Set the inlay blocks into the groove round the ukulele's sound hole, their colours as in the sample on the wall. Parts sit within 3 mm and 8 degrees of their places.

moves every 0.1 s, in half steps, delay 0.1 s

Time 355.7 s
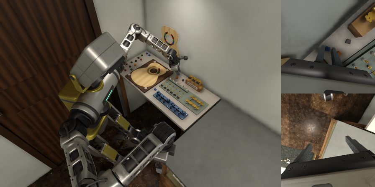C549 R510685315500600500531500595110e453642272 L558736497535593511476521405022e479650510

L504510502
L502504500
hold
hold
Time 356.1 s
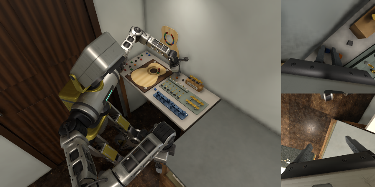C549 R510685315500600500531500595110e453642272 L559737497535593512476521405022e479652510

L500500500500500500478
hold
hold
hold
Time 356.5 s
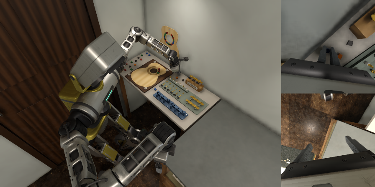C549 R510685315500600500531500595110e453642272 L559737497535593512476521405013e479652510

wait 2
L500490500
L498476500500502500500
L494468500502508502500
L486472500504518508500
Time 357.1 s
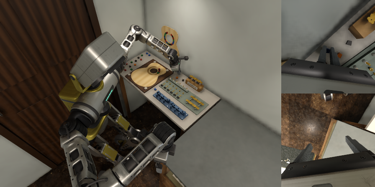C549 R510685315500600500531500595110e453642272 L558733497535593511474521406013e479647509

L474474499506536514500
L462474499508552518500
L456474501507562520500
L454476501505568520500
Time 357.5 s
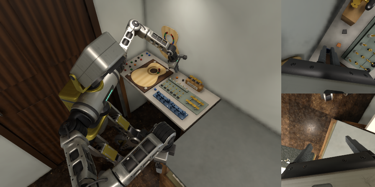C549 R510685315500600500531500595110e453642272 L551728497526596506441521422013e476637508

L452482501503572520500
L450488501503572520500
L452498501502572518500
L452504501498572516500
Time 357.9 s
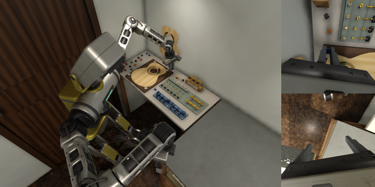C549 R510685315500600500531500595110e453642272 L540725497513599498408511463013e472633508

L452508501494574514500
L452506501494574512500
L452508501492572510500
L452508499488572510500
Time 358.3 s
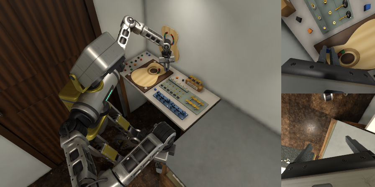C549 R510685315500600500531500595110e453642272 L530726498501599489401502515013e469634509

L452508501486572508500
L452506501484572508500
L452506501482572506500
L454508501480570503500
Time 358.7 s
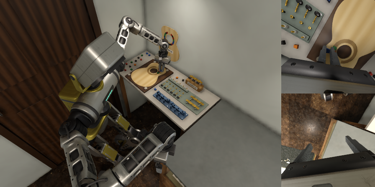C549 R510685315500600500531500595110e453642272 L520728498487597481422502563013e466635510

L460508501482558502500
L470508499486544500500
L482508500492526500500
L492510500496514500500
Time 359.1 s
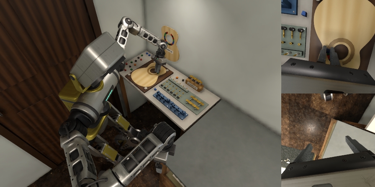C549 R510685315500600500531500595110e453642272 L513730498479595476447510584013e465636511

L498506500498506500500
hold
hold
L500500502
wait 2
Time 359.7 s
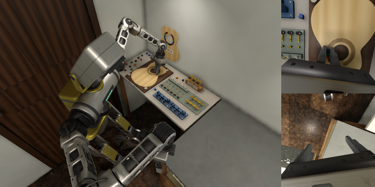C549 R510685315500600500531500595110e453642272 L513730498479595476449510585013e466637511

hold
L500510500
L500520500
L500520500
L500512500
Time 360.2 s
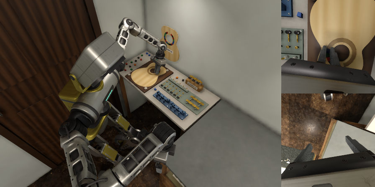C549 R510685315500600500531500595110e453642272 L513733498479595476449510585013e467638511

L500504502
L498504504
L498504506502500502500
L498506506506500504500
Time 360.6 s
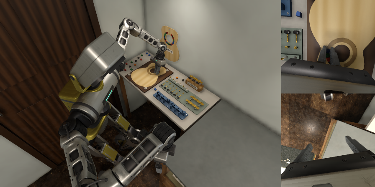C549 R510685315500600500531500595110e453642272 L512734498478595476449510586013e467638511

L500506500510500506500
L502506498512500508500
L502506498508500506500
hold
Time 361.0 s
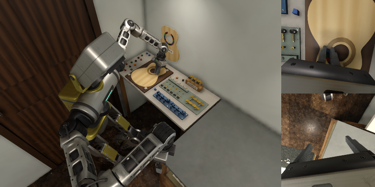C549 R509685315500600500531500595110e453642272 L513734498474595483449502586013e469640511

hold
L500502498500500500512
L500500500
hold
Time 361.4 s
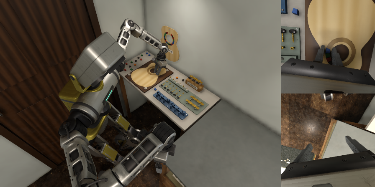C549 R510685315500600500531500595110e453642272 L513734498474595483449502586025e469640511

hold
hold
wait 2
L500486500
L500474498500498500500
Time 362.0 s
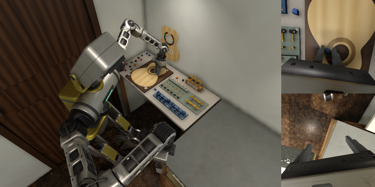C549 R510685315500600500531500595110e453642272 L513734498474595483449502586025e468639511

L498474492504492500500
L498480482508482500500
L499484466512464498500
L495486452518448498500
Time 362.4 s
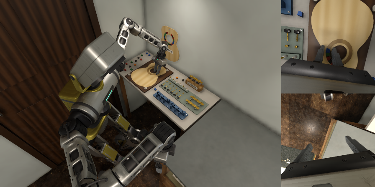C549 R510685315500600500531500595110e453642272 L512729496476596484441498580025e466635510

L493486444520440499500
L496486440520434497500
L496486438520432497500
L494486436518430494500
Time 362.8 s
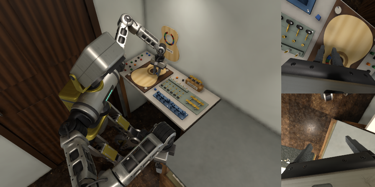C549 R510685315500600500531500595110e453642272 L511726483484598489412491546025e466628508

L494494436516430494500
L494502438514430492500
L496510438512430492500
L496514440510430490500
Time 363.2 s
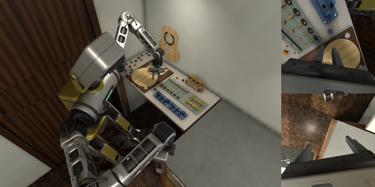C549 R510685315500600500531500595110e453642272 L510725470493600496400493496025e469625505

L495522448508440492500
L497528462506454494500
L499532478502472496500
L498532488502486498500
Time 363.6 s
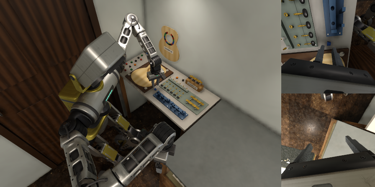C549 R510685315500600500531500595110e453642272 L509730460499600500409499458025e476632506

L500520494500494498500
hold
L500500502
hold
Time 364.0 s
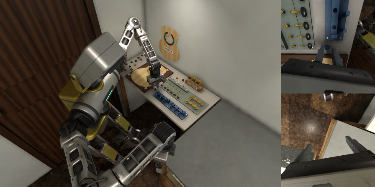C549 R510685315500600500531500595110e453642272 L509734459500600500411500455025e477635507

hold
hold
L502510500
L504522502500502500500
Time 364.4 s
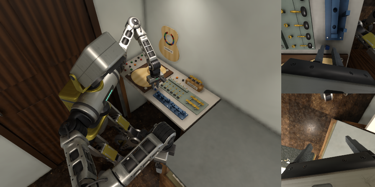C549 R510685315500600500531500595110e453642272 L509734459500600500411500455025e477636507

L502524502
L500518500
L500510500
L500506500
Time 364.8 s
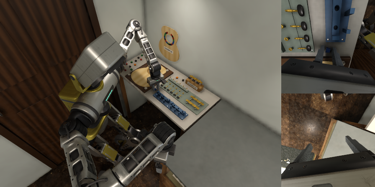C549 R510685315500600500531500595110e453642272 L509738459500600500410500455025e478640508

hold
hold
L500500500500500500475
hold
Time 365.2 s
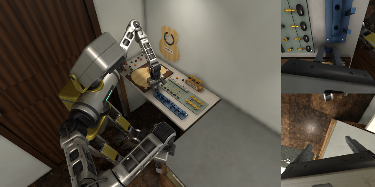C549 R510685315500600500531500595110e453642272 L509739459500600500410500455024e478640508

hold
hold
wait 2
L500486500
L500472502
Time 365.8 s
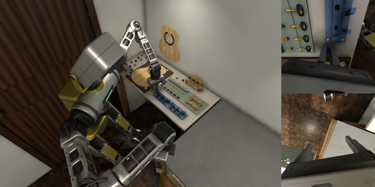C549 R510685315500600500531500595110e453642272 L509738459500600500410500455013e478639508

L500464506500508500500
L500462514500520500500
L499460526498538500500
L499462538498554500500
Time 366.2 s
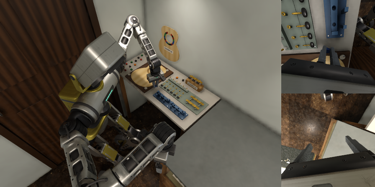C549 R510685315500600500531500595110e453642272 L509729462500600499405500470013e474628505

L501472548498564498500
L501484550496570498500
L501490552496572498500
L499496552498572498500
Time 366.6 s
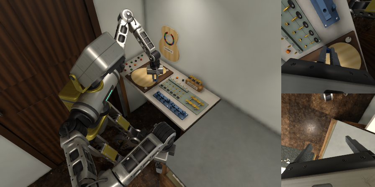C549 R510685315500600500531500595110e453642272 L509725473501600496402501518013e466620503

L499502552498572496500
L499510550498574496500
L501512550498574496500
L501514550498572496500
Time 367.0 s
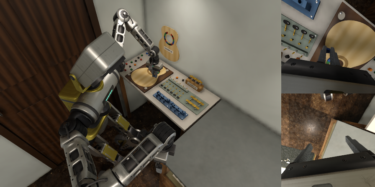C549 R510685315500600500531500595110e453642272 L509726484501600494424505565013e460621505

L499514552498572496500
L499512550498570494500
L499512542498560494500
L499512532500546496500
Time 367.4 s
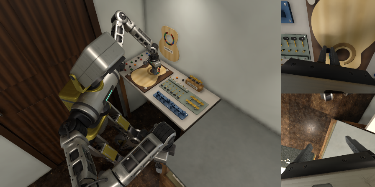C549 R510685315500600500531500595110e453642272 L509729494502600492464509593013e456625507

L499514520500528498500
L500512510500514498500
L500508504500506500500
hold
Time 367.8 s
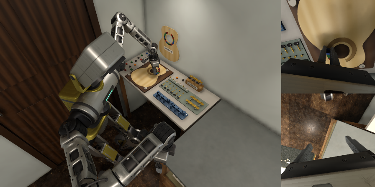C549 R510685315500600500531500595110e453642272 L509732497502600491478509597013e457627508

hold
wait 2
L500508498
L500516498
L500518500
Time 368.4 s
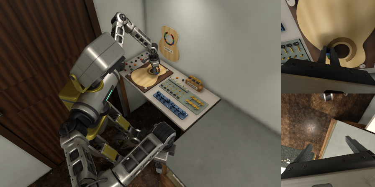C549 R510685315500600500531500595110e453642272 L509733497502600491478509597013e458628509

L500512502
L500506504
L500502504
L500502506504500500500
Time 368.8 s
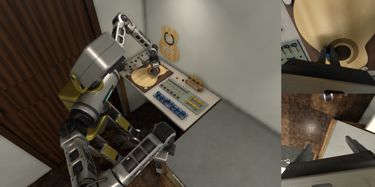C549 R510685315500600500531500595110e453642272 L509735497502600491478509597013e458629509

L500502506508500500500
L500504500512500502500
L500506498514500504500
hold
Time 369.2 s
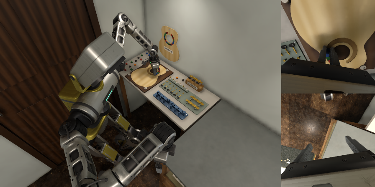C549 R510685315500600500531500595110e453642272 L509735498500600498478502597013e461628508

L502504496
hold
hold
L500502498500500500512
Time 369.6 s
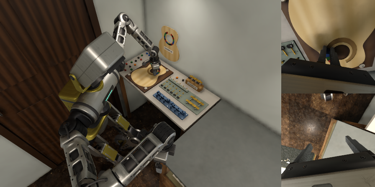C549 R510685315500600500531500595110e453642272 L509735498500600500478500597013e461628508

L500500500
L500498500
hold
hold
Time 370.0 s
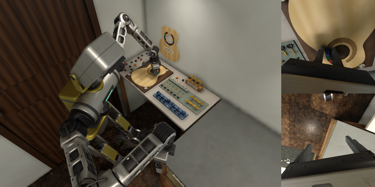C549 R510685315500600500531500595110e453642272 L509735497500600500478500597025e461628508

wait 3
L500486500
L498474502500498500500
L494474510500492500500
L489482524500480500500
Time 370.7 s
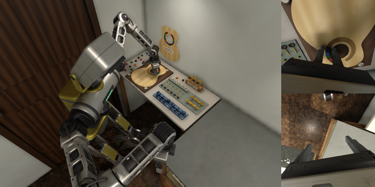C549 R510685315500600500531500595110e453642272 L509732498500600500476500597025e459625507

L477486547500460500500
L466488567500444500500
L460490579500432500500
L456492585500428500500
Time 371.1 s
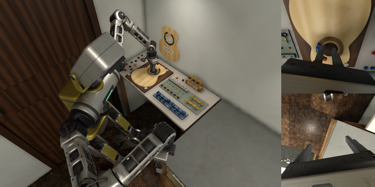C549 R510685315500600500531500595110e453642272 L503729509500600500447500585025e453621506

L456496587500426500500
L456498587500426500500
L456502587500426500500
L456506587502426500500
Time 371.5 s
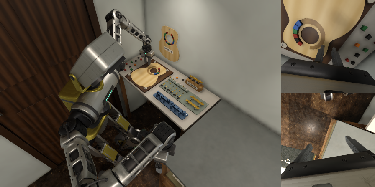C549 R510685315500600500531500595110e453642272 L494728527500600499410500544025e449621506

L456510587502426500500
L458512583500430500500
L464514569500442500500
L473514553500456502500
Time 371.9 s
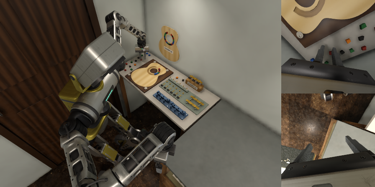C549 R510685315500600500531500595110e453642272 L485730546500600499400500492025e449626508

L483516532502472502500
L492516516502486500500
L496510506
L500504502500498500500
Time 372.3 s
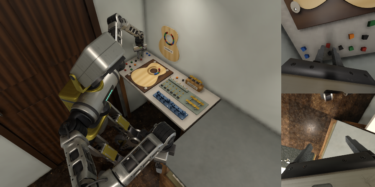C549 R510685315500600500531500595110e453642272 L482733552500600500403500474025e450629510

L500500500
hold
hold
hold
L502512500
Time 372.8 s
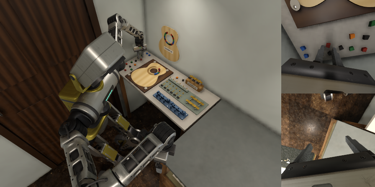C549 R510685315500600500531500595110e453642272 L482733552500600500404500473025e450629510

L502522500
L502524500500498500500
L500518500
L500512500
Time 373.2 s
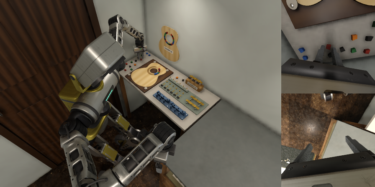C549 R510685315500600500531500595110e453642272 L482737552500600500404500473025e451632511

L500506500
hold
hold
L500500500500500500475
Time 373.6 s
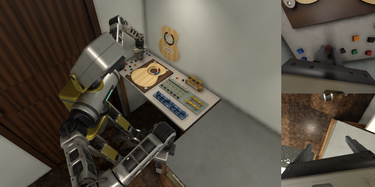C549 R510685315500600500531500595110e453642272 L482739552500600500404500473025e452632511

hold
hold
hold
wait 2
L500486500
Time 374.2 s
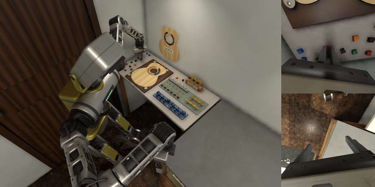C549 R510685315500600500531500595110e453642272 L482739552500600500404500473013e452632511

L500474498
L504472488500492500500
L513478470498482500500
L525478445498464500500
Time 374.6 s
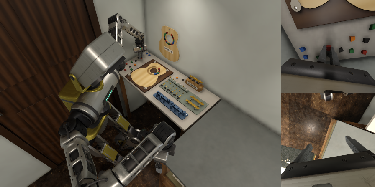C549 R510685315500600500531500595110e453642272 L483733549500600500406500467013e451628509

L536480421496448502500
L542482403494440502500
L547486397494436502500
L547488395496432502500
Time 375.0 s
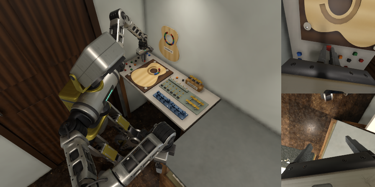C549 R510685315500600500531500595110e453642272 L492729530499600497427497431013e458617503

L547492393496432504500
L547496395494432504500
L545500399494434504500
L536506415496444504500
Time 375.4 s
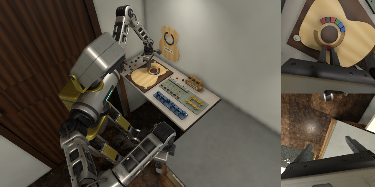C549 R510685315500600500531500595110e453642272 L500728510499600494463494407013e468611497

L528510435498458502500
L517514460498474500500
L511514480498486500500
L504510492
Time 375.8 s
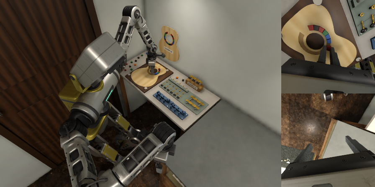C549 R510685315500600500531500595110e453642272 L505731497499600491491491401013e479610491

hold
L500500502500500500500
hold
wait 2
L500510500
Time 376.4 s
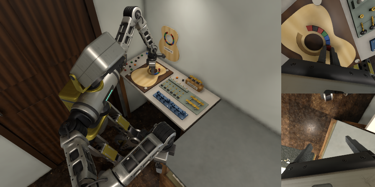C549 R510685315500600500531500595110e453642272 L506731497499600491491491401013e480611491

L500518500
L500518502
L502510502
L502504502
